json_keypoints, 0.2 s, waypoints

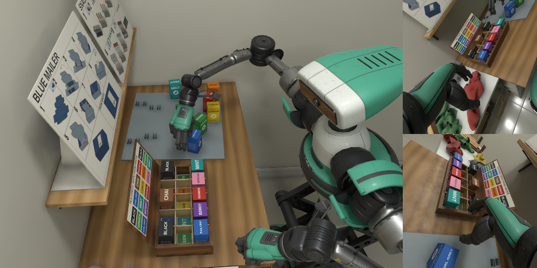R 500 -251 135, 1 1 -100, 46 89 1, 65, tips 15 7 125, 24 87 126, 6 86 126, -10 40 66, -21 39 59. L 376 297 243, 0 0 -100, -77 64 0, 60, tips 15 -9 125, 24 -84 126, 6 -84 125, -10 -40 66, -21 -39 59. Base. Camera 571 683 1026, -10 -73 -68, -99 14 -1
{"right": {"points": [498.3, -251.8, 254.6, 480.1, -288.7, 134.2, 519.3, -213.6, 135.1], "thumb": [14.9, 6.8, 124.7], "index": [23.7, 86.6, 125.7], "middle": [6.2, 86.4, 125.7], "ring": [-9.7, 40.3, 66.1], "little": [-21.4, 39.3, 59.3]}, "left": {"points": [376.4, 296.7, 362.9, 345.7, 322.4, 242.9, 406.8, 271.1, 242.8], "thumb": [15.3, -9.1, 124.6], "index": [24.0, -84.1, 125.5], "middle": [6.4, -83.8, 125.3], "ring": [-10.0, -40.2, 66.0], "little": [-21.3, -38.8, 59.2]}, "base": [0.0, 0.0, 0.000]}

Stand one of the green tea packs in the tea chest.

{"right": {"points": [477.1, -307.6, 254.0, 453.5, -342.9, 134.1, 501.1, -272.8, 134.0], "thumb": [15.0, 6.5, 124.7], "index": [23.7, 86.7, 125.7], "middle": [6.1, 86.6, 125.7], "ring": [-9.8, 40.2, 65.9], "little": [-20.7, 38.6, 59.4]}, "left": {"points": [376.4, 296.7, 363.1, 345.7, 322.5, 243.1, 407.0, 271.2, 243.0], "thumb": [15.1, -9.2, 124.6], "index": [24.0, -83.9, 125.6], "middle": [6.4, -83.1, 125.3], "ring": [-10.2, -40.1, 65.2], "little": [-21.1, -38.7, 59.1]}, "base": [0.0, 0.1, 0.000]}
